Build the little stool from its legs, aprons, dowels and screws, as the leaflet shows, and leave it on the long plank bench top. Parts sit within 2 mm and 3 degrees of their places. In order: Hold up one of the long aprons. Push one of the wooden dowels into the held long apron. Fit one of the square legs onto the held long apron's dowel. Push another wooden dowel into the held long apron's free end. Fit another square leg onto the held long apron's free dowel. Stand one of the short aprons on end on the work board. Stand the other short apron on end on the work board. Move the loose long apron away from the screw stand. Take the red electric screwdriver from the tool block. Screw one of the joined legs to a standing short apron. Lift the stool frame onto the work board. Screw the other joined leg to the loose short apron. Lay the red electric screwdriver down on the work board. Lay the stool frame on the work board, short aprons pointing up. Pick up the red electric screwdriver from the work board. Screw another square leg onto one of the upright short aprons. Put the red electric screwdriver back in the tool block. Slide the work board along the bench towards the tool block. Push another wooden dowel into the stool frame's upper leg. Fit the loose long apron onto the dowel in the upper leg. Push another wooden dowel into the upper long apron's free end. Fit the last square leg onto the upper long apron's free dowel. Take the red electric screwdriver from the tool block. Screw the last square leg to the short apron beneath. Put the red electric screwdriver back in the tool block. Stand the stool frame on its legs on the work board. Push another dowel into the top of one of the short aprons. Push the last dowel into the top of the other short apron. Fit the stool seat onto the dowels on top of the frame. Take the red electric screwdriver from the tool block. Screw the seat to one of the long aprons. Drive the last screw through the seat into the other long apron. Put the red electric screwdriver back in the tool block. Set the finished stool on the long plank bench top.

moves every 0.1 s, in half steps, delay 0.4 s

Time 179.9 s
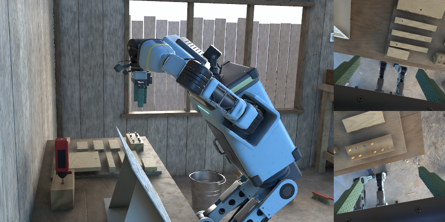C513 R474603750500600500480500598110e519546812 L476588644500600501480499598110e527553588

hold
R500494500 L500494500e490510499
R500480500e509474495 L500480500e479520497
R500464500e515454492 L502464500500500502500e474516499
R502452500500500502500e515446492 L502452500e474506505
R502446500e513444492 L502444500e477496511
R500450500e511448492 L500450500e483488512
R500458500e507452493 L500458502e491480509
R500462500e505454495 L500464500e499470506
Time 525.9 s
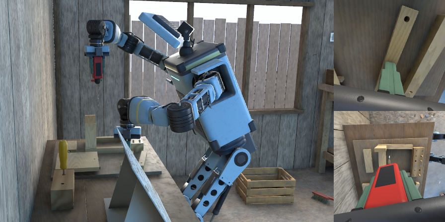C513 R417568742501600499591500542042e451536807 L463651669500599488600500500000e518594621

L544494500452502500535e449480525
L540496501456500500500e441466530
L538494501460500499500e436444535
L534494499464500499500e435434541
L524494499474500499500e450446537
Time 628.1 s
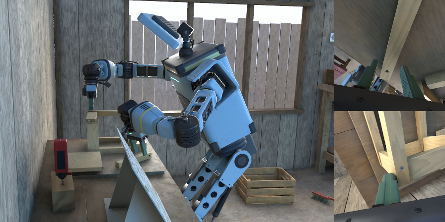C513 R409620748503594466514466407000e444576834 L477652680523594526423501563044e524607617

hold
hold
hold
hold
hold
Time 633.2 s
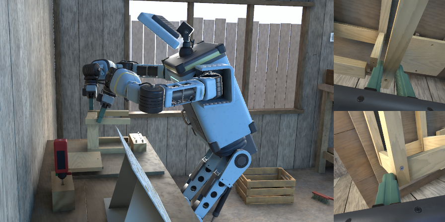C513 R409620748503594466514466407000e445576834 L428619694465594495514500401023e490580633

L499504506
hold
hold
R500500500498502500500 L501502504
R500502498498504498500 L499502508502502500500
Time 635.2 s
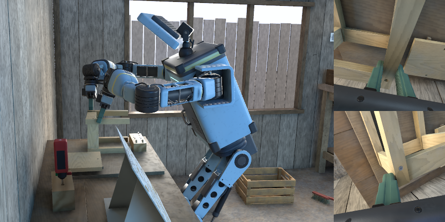C513 R409620748503594466511466407000e444576834 L427621702467594498512502401023e485580638

R499476508
R502454514500500502540 L502498500
R526448513506502513540 L508476501
R557454507513504524540 L516456500502498500500
R584464497519506534533 L520448497510492499500
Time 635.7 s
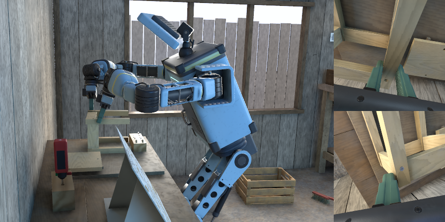C513 R410620748504594466512466407000e445576835 L427621702467594498512502401032e485581638

R600476491521508540500 L515456492520482495530
R605482486524506541500e497440462 L504478487533472494500
R601484487524506541500 L496498484543464490500
R587484488519506536500 L493508481545462490500
R570488493514506526500 L492512483545462488500
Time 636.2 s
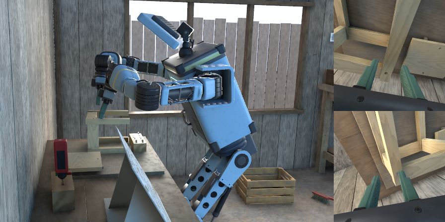C513 R420609750487596474514476404043e446568839 L430614702467594500515505401044e486578636

R538490495508502515500 L490508485547462486500
R514498498 L492508483546462482500
L492508483543464478500
L492508483543464476500
L492508483543464474500
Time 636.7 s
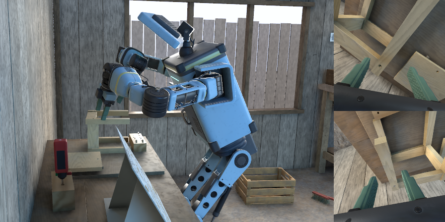C513 R445605747454589493513498401048e445554824 L429612698471592525546536419074e494583629

L492506483543468472500
L491504481542470468500
L491506481542470466500
L493506481540472464500
L493506481539474462500e510516497
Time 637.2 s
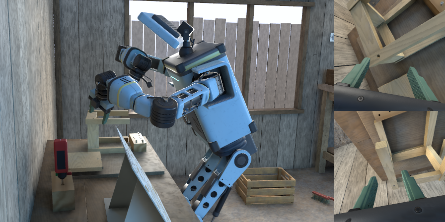C513 R447604747452588494513500401048e445553822 L427614693476582552577549459074e502591624

L491506481539476461500
L492512485539478461500
L490536503532482466500
L489562522523488475500
L490566532512494486500
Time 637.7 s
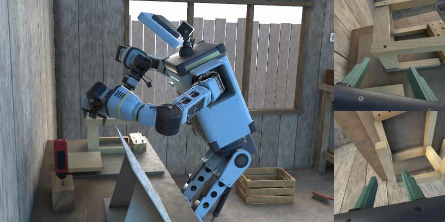C513 R447604747452588494513500401048e445553822 L425616688482564575596529499074e506597623

L494554529
L496532519
R500500500 L499512506
hold
hold
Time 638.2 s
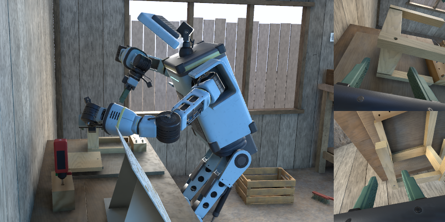C513 R447604747452588494513500401048e445553822 L422627690485548587599500517074e506606627

hold
R502522502 L497508521500498500500e496502503
R503542504502500502500e496516497 L495518541e493508509
R503552506e495520495 L492524549502498502500e490514515
R503550504 L492522545
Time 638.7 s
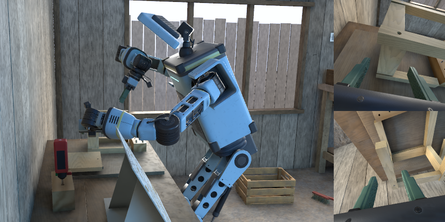C513 R447604747452588494513500401048e445553822 L422631692485548587599500517074e505608628

R502548502 L494522543500500500500
R502538500 L495518535
R502522500 L497510521
L499504506
hold
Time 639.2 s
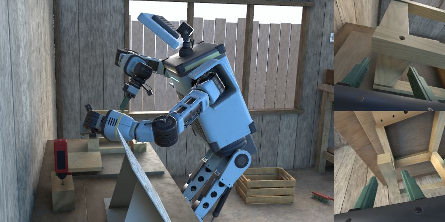C513 R447616748452587495513501401048e444558821 L420636702484547587598501518074e503611631

R500500500500500500464 L500500500500500500464
hold
hold
hold
hold
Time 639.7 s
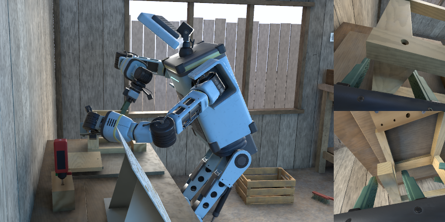C513 R447620748452587495513501401045e443561820 L420638706484547587598500518070e502612633

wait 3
R501500504500498500500 L497500496
R501500510500494500500 L497500494
R502500514500494500500 L495500493
R504500516500494500500 L495500491
R506500511502494500500
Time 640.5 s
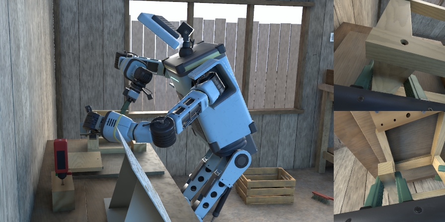C513 R447620748452587495513501401023e443561820 L420638706484547587598500518049e502612633

L494502489
hold
R505500505
hold
R503500504 L497502490
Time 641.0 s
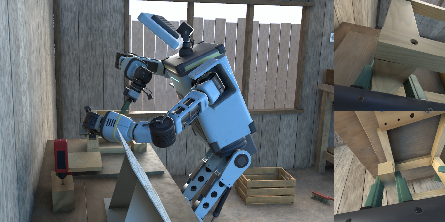C513 R447620750451587492517501401023e443562824 L420638706485547587598499518049e501612634

R500500498 L499502496
R499500494 L502502500
hold
hold
R500500498500500500500
hold
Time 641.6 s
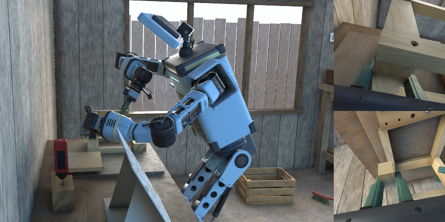C513 R447620750452587493517501402023e443562824 L420638706484547587598500518049e501612634

hold
R500500500500500500521 L500500500500500500520
hold
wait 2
R500492500 L501498496
R498464500 L503488479
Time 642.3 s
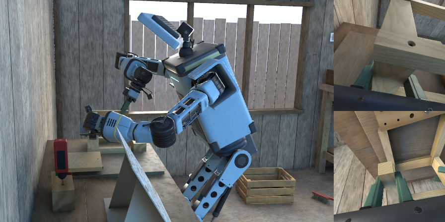C513 R447620749452587493517501401030e443562823 L420638706484547587598500518053e502613634

R498440500e509458507 L507480463
R500432500 L510474452
R500440500 L510474450
R500466500 L508474457
L505480465
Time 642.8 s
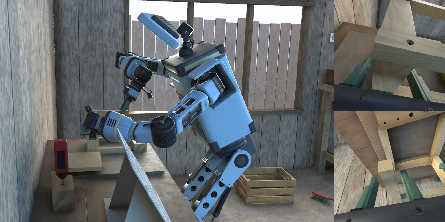C513 R447617749452587493517501401044e444560824 L420637704484547587598500518069e502612633

L504490481
hold
hold
hold
R470506502494498489460 L489494511498498500460
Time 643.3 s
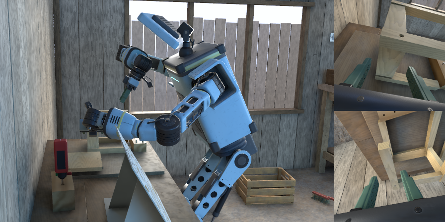C513 R447605749452587493517501401044e445553825 L422631692484547587598500518069e506609627

R440514504489496475460 L483490520498498500460e481488509
R414522509485496466460 L484492518498500500460
R404524509483494460473 L493498505500500498460
R400524505480494458500 L500500498500500498463
R400522505479494460500 L502500498
R406528504481494462500
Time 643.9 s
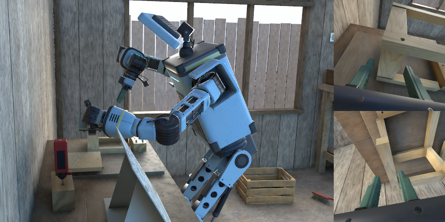C513 R441606749460591489518496402027e446556831 L421629694483548586598501519051e505608628

R417536501483494466500
R451542492489496479500
R484542488
R501528492
hold
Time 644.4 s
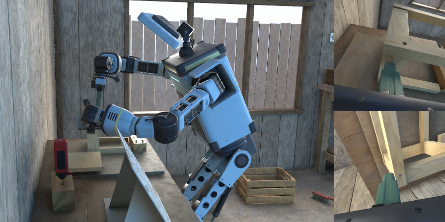C513 R415612751496596471517472406000e446570838 L420629695484548586598500519000e504607629

hold
hold
R501500496 L499500504
R503500492500502500500 L499500508
R503500490 L497502510500500502500
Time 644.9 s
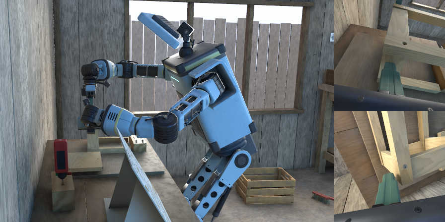C513 R409620750505594467516466407000e445576835 L420629695484548586598500519000e504607629

R503500490500500502500 L497502510
R503500490498500502500 L499502510
R503500490 L499500510
hold
L499500508
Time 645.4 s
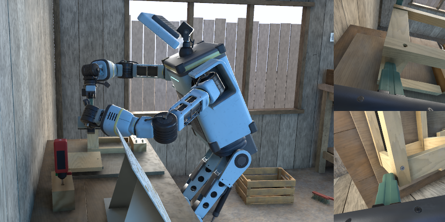C513 R409621748505594467515466407000e444576834 L420629696483548586598501519000e503607629

R503500492498500500500
hold
L501500506
R502500498 L501502496
R501500504e501494506 L504502483
R497500510500498498500 L505504473
R496498513 L505502473
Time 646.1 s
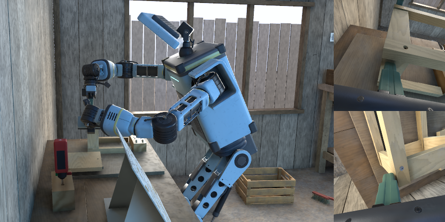C513 R409621748504594467515467407000e444576833 L419629697483548586598501519000e503607629

R497500508 L504502483
L501500494
hold
hold
L506502501500500500540
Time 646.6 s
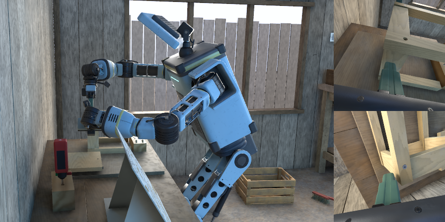C513 R409620749505594467516466407000e445575835 L420630692483548586598501519000e505608628

L512504500500502500540
L510504499500502500540
L504502499500500500540
L500500502500500500539
L500500500
L500500500
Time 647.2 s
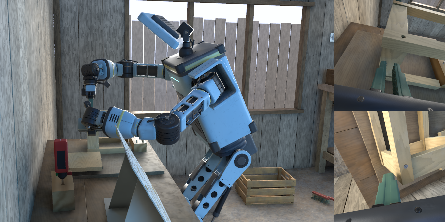C513 R409621750505594467516466407000e445575835 L422630692484548586598501518020e506608627

hold
R500496500 L500496498
R499472504 L503474492
R495446509 L504444481
R483424512 L505418479e501460480
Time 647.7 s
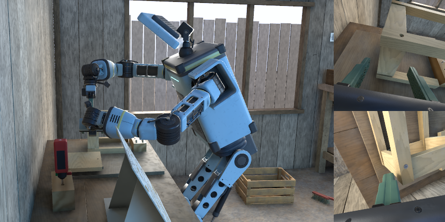C513 R409621750505594467516466407000e445575835 L422630692484548586598501518074e506608627

R467412510 L504404483e496454482
R449404509 L503388492e490450487
R438404506 L501376496e483446494
R442418506 L500370498500500500500e478444499
R456438504 L500372500e476442503
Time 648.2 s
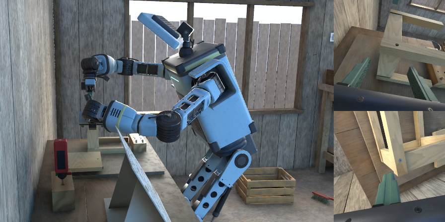C513 R406608752505594466516466407000e445568834 L423617688484548586598501518074e506601624

R476470503502500500500 L500390502
R492488501 L500410502
L500452500500500500500
R500500500 L500484500
L500500500
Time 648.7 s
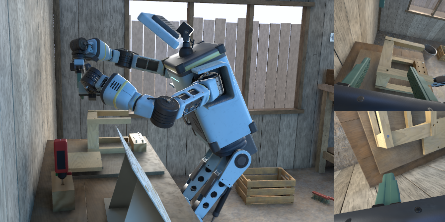C513 R394588753505594466516466407000e444559823 L423587687484548586598501518074e502589623

hold
R500498500 L500498500
R500484500e502496498 L502484502500500502500e485522520
R500466500498500502500e503486494 L502466502498500502500e472534544
R500460500e507476491 L500462500e469524557
R500476500500500500500e507480489 L498476498e477514552
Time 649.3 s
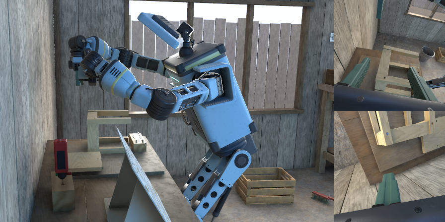C513 R393586753505594467516467407000e444558822 L423575687484548586598501518074e499583624

R500500500502500498500e503498490 L496498499e481522543
R498510500e499510494 L496510501502500498500e487520526
Le495510509
L500496500
hold
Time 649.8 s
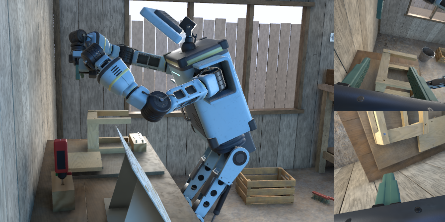C513 R393579754504594466516466407000e445554820 L424567687483548586598502518074e493588634

hold
B500501500
B500503500
B500505500
R502500498 B499508500
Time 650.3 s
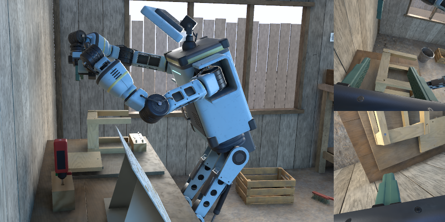C513 R393580754505594467516466407000e445555819 L423569687484548586598501518074e492590637

B499511500
B499513500
B499514500
B498517500
B498519500
